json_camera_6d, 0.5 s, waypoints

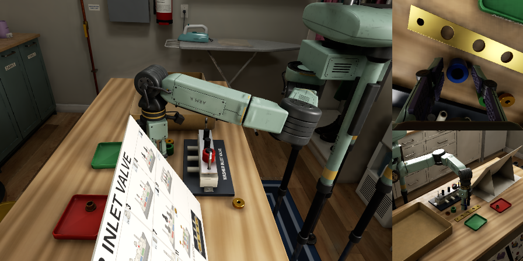R -120 85 758, -4 85 52, -38 -50 78, 46. Base. Camera 1383, 4 -85 -52
{"arm": {"position": [-0.120, 0.085, 0.758], "rotation": [-0.922, 0.169, -0.347, -0.384, -0.496, 0.779], "gripper": 0.046}, "base": [0.000, 0.000, 0.000]}

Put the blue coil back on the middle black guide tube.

{"arm": {"position": [-0.119, 0.089, 0.762], "rotation": [-0.922, 0.169, -0.347, -0.384, -0.496, 0.778], "gripper": 0.028}, "base": [0.000, 0.000, 0.000]}
